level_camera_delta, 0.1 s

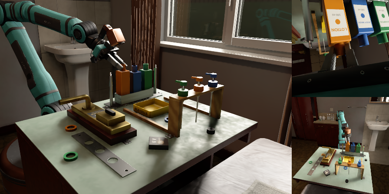R -97 224 1032, 73 59 -35, 44 1 90, 23. Camera 386, 0 33 95, 100 -1 0

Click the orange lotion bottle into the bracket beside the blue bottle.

R501518499500500500477
